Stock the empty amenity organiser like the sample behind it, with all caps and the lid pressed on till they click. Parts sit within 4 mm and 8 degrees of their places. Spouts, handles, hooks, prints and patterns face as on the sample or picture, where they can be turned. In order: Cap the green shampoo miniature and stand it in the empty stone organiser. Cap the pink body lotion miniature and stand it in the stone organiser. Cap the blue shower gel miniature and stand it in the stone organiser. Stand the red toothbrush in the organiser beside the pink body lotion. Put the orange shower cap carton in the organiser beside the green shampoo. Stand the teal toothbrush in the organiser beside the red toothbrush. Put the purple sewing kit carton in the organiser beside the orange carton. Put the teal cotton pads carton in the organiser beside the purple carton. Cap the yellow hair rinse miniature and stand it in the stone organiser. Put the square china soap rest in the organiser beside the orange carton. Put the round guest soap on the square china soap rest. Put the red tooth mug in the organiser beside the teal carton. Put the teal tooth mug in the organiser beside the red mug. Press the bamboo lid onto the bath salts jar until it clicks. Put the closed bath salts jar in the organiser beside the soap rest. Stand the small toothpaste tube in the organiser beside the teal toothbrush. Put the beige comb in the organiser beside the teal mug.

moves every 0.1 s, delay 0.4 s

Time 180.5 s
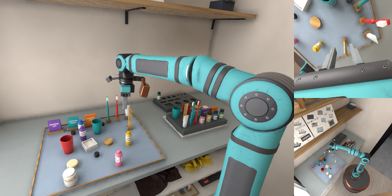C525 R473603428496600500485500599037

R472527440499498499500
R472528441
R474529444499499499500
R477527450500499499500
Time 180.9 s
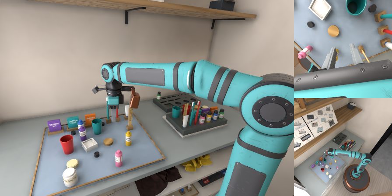C525 R464609411498600500484499599037

R481525458
R486521469
R492517481
R497512491499500500500
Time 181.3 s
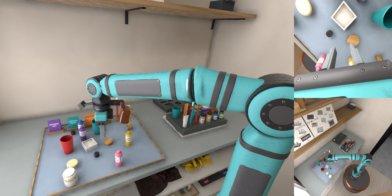C525 R454619390500600500483500598037

hold
hold
R500499499
hold
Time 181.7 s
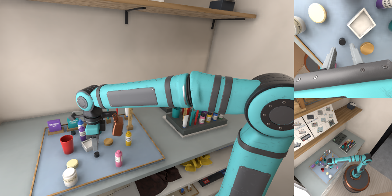C525 R451626382500600500482500598037

hold
hold
hold
R502498500
R503498500
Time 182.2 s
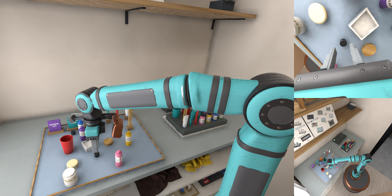C525 R451627382500600500482500598037

hold
R503499500
hold
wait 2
R500503500
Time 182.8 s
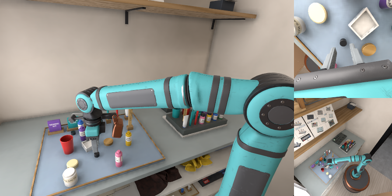C525 R451627382500600500482500598037

R500508500
R500516500
R501522499
R501523499
R501521499
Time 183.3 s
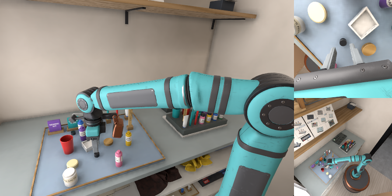C525 R451627382500600500482500598037

R501515500
R501510500
R501505500
hold
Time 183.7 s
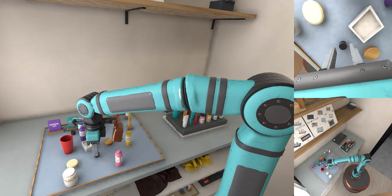C525 R451634382500600500482500598037

hold
R501499499500500500463
hold
hold
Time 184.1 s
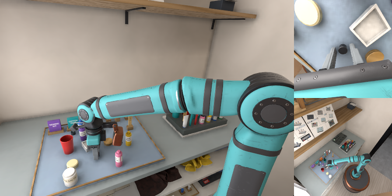C525 R451638382500600500482500598037

hold
R501497500
R502491499
R504483499
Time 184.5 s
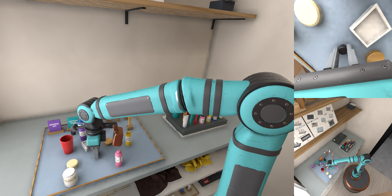C525 R451638382500600500482500598022

R512469494
R521458489
R534451483
R543451480
R549457479
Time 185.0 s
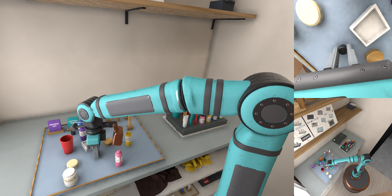C525 R451635382500600500482500598022

R549466479
R545480482500500500500
R538492485
R525502490
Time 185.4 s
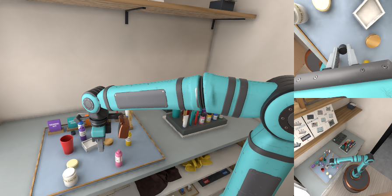C525 R460622378500600500482500598022

R514507494
R506506497
R502504499
hold
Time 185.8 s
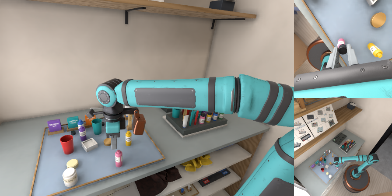C525 R476614372500600500482500598022

hold
hold
R501498499500495500500
R501497499500489500500
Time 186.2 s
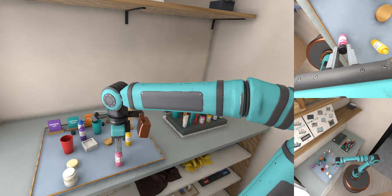C525 R478616371500600500482500598022

R501495499500483500500
R501495499500479500500
R501495499500476500500
R501495499500475500500
R501496498500475500500
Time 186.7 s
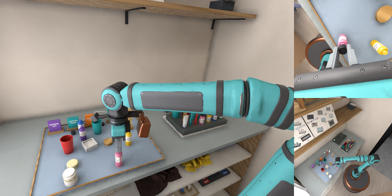C525 R478616371500600500476500597022

R501497498500475500500
R501498498500475500500
R501499499500475501500
R500499499500475501500
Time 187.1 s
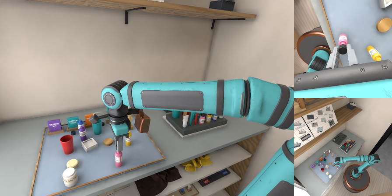C525 R478615371500600500454500589022

R501500499501475501500
R501499499501475500500
R501499499501475500500
R501499499500475500500
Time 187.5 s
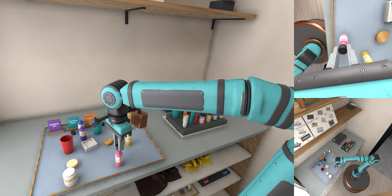C525 R478614370500600500429501570022

R500499500500475500500
R501499500500475500500
R501499500500475500500
R501500500500475500500
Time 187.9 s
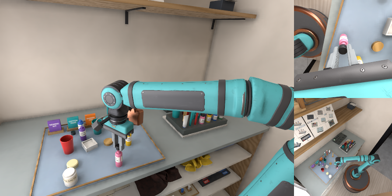C525 R478614370500600500412500547022

R501500500500475500500
R500501500500475500500
R500502500500475500500
R500503500500476500500
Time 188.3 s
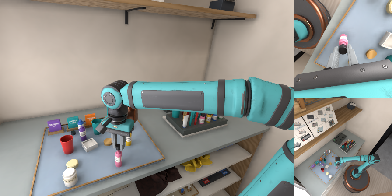C525 R478615371500600500402500521022

R500503500500477500500
R501502500500481501500
R501502499500485501500
hold
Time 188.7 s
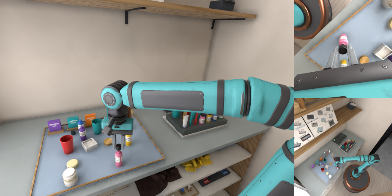C525 R478615371500600500400500492022

hold
R500499500
hold
hold
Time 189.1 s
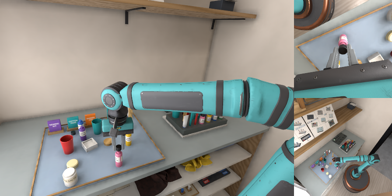C525 R478616371500600500404500473022

hold
R501502499
R501506499
R501509499
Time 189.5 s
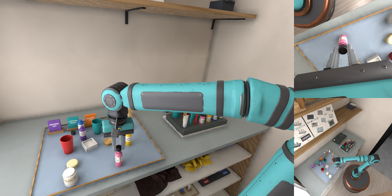C525 R478616371500600500405500470022

R501510500
R501510500
R501509500
R500509499
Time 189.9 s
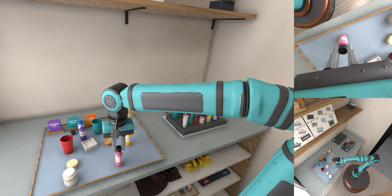C525 R478618371500600500405500470022

R500510499
R500510499
hold
hold
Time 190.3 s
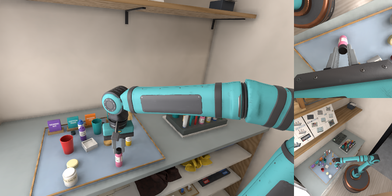C525 R478620371499600500405499470022

R501503499
R501495500
R504483504500501500500
R508471511500503500500
R518465525500507500500
R527468539500511500500
R535477551500515499500
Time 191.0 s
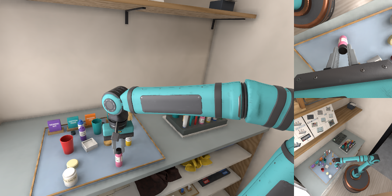C525 R478620371500600500405500470022

R539484558501517499500
R540490561501517499500
R540493562501518500500
R539495563501518500500
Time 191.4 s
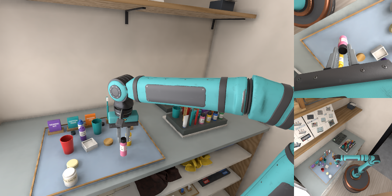C525 R483610380499600499403499478022

R539496563501518499500
R538497565501518499500
R537496565501518499500
R536497566501518499500
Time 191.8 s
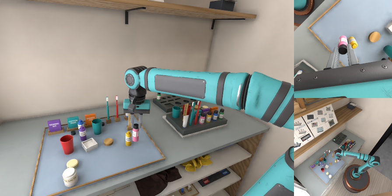C525 R496607402499600499400499500022

R535497566501518499500
R534497566501519499500
R533497567501519500500
R533498567501519500500
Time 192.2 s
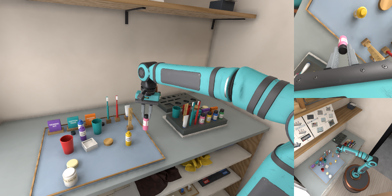C525 R508606423499600499402500520022

R532498567501519500500
R532499567501519499500
R532499567501519499500
R532500567501519499500
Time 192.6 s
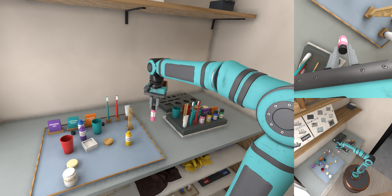C525 R518606445499600500408500540022

R531500568501520500500
R531501567501520500500
R530501567500519500500
R531501567500519499500
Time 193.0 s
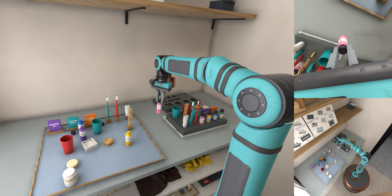C525 R528605467500600500419500558022

R531501567500518499500
R531501566501518499500
R531501566501517500500
R532501565501516500500
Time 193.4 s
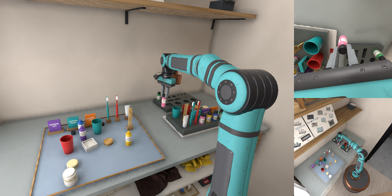C525 R536606486499600500431500573022

R531501566501515500500
R532501565500514500500
R531502565500514500500
R530503562500513500500
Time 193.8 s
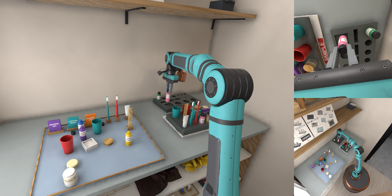C525 R545606508500600500447500585022

R528505558501513500500
R524507549501511500500
R519509539501509499500
R513510525
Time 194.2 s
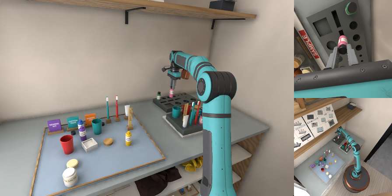C525 R555607530500600500462500592022

R506509513
R502506504500501500500
hold
hold
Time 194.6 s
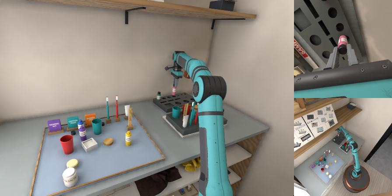C525 R563611547500600500474500597022

hold
hold
hold
hold
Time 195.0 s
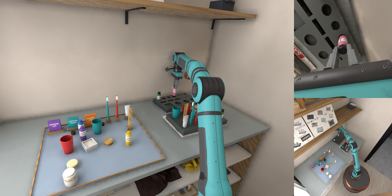C525 R564613548500600500475500597022

R499498498
R498498497
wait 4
R499500499
R500502499
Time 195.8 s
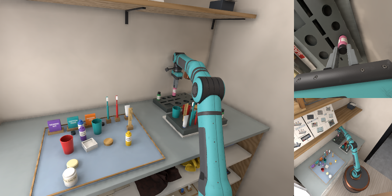C525 R563613548500600500475500597022

R500504499
R501505499
R500506499
R500506499
R500506499
R499506499
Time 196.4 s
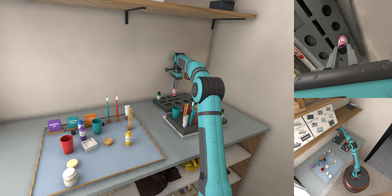C525 R564614548500600500475500597022

R499506499
R499506499
R499506499
R499506499
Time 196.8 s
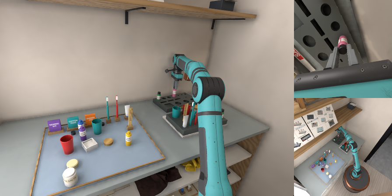C525 R564616548500600500475500597022

R500505499
R500504499
hold
R499500499
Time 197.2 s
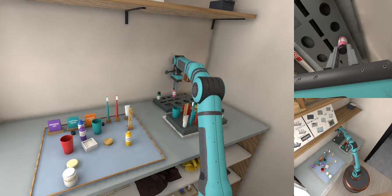C525 R564618548500600500475500597022

hold
hold
R499499499500500501510
R499499499500500501509
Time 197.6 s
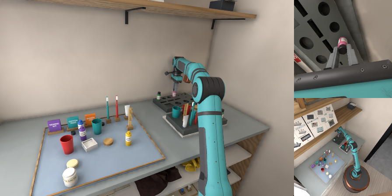C525 R564620548500600500475500597022

hold
R500498498
R500495498
R500488498
R496481496
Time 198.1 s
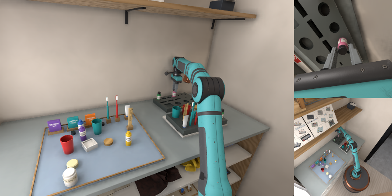C525 R564621548500600500475500597031

R488475492
R475476484501499499500
R459479474
R446485466501498499500
